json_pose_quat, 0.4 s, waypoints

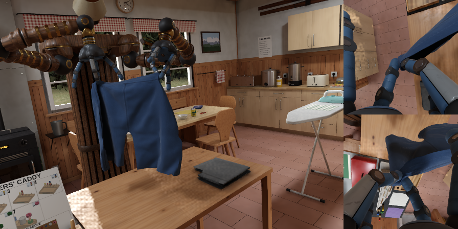R 554 -175 1436, 11 3 -99, 91 -41 9, 0, tips 0 -9 178, 116 0 177, 2 11 177, -116 0 177. L 818 30 1437, 35 -45 -82, -79 -61 0, 0, tips 0 6 180, 124 0 174, 8 -7 182, -115 0 177. Base. Camera 1796 -564 1481, -82 53 -20, 56 82 -10
{"right": {"position": [0.554, -0.175, 1.436], "rotation": [0.019, 0.837, 0.544, 0.056], "gripper": 0.000, "thumb": [0.000, -0.009, 0.178], "index": [0.116, 0.000, 0.177], "middle": [0.002, 0.011, 0.177], "ring": [-0.116, 0.000, 0.177]}, "left": {"position": [0.818, 0.030, 1.437], "rotation": [0.131, 0.858, -0.420, 0.267], "gripper": 0.000, "thumb": [0.000, 0.006, 0.180], "index": [0.124, 0.000, 0.174], "middle": [0.008, -0.007, 0.182], "ring": [-0.115, 0.000, 0.177]}, "base": [0.000, 0.000, 0.000]}

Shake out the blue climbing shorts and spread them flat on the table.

{"right": {"position": [0.542, -0.196, 1.434], "rotation": [0.022, 0.863, 0.501, 0.050], "thumb": [0.000, 0.021, 0.154], "middle": [0.000, -0.030, 0.142], "ring": [-0.115, 0.000, 0.177]}, "left": {"position": [0.820, -0.010, 1.435], "rotation": [0.143, 0.841, -0.451, 0.265], "thumb": [0.000, -0.028, 0.153], "index": [0.129, 0.000, 0.170], "middle": [0.000, 0.047, 0.137]}}
